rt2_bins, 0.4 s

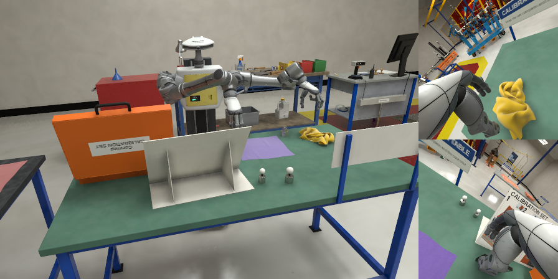R 732 119 179, 0 0 -100, 100 0 0, 49, tips 13 18 134, 26 84 135, 6 83 135, -11 43 71. L 479 606 179, 0 0 -100, -61 -79 0, 71, tips 12 -8 134, 26 -94 136, 6 -95 135, -11 -43 72. Base. Camera 1952 -130 630, -92 9 -38, 11 99 -5

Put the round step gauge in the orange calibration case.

0 128 128 128 128 128 128 133 128 128 128 128 128 128 128 128 128 128 128 128 128 128 128 128 128 128 80 128 128 128 128 128 128 128 128 128 128 128 128 143 47 138
